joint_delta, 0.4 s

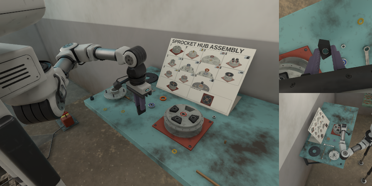R joints -39 93 81 137 82 94 105, 524 -161 88, 1 1 -100, 40 92 1, 26. Torso joints 596. Base. Camera 75 -438 500, 71 44 -55, 47 -88 -9

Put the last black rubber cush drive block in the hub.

R530513492469484497412499
